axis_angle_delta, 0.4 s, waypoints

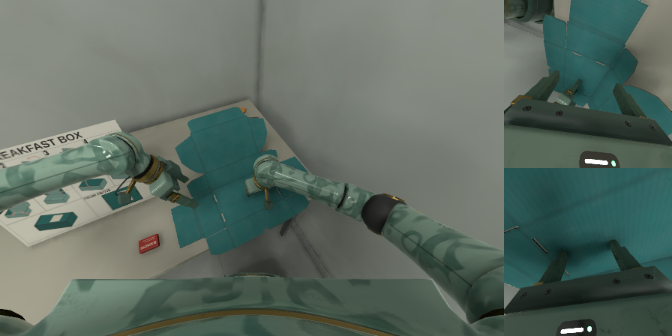R 444 -27 17, 22 9 -97, -36 93 1, 80. L 366 192 158, 7 -41 -91, 85 50 -16, 100. Base. Head 0 54. Camera 128 1 610, 58 0 -81, 0 -100 0

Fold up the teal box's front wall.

right position: 0.1 0.0 -1.2; rotation: -0.27 0.96 0.00 14.1; gripper: 8.0
left position: -3.4 -7.9 -6.0; rotation: 0.98 0.21 0.00 8.4
base: 0.0 0.0 0.0
